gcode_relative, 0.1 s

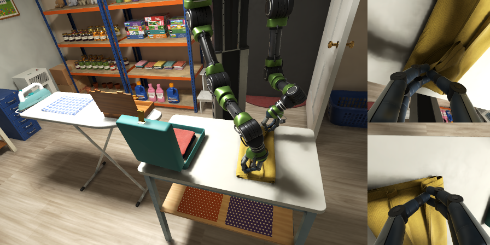R 677 -136 39, -14 -27 -95, -42 -85 30, 0, tips 0 -6 145, 12 3 148, -12 1 146. L 433 66 57, -11 -20 -97, 2 -98 20, 0, tips 0 4 146, 12 -7 147, -12 -2 146. Base. Camera 1346 -419 846, -81 2 -58, 11 99 -12

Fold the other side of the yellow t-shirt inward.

T1 G91 G1 X-0.1 Y-0.3 Z-1.5 A0.0 B0.0 C0.0 S0.3
T2 G91 G1 X0.8 Y1.3 Z-4.9
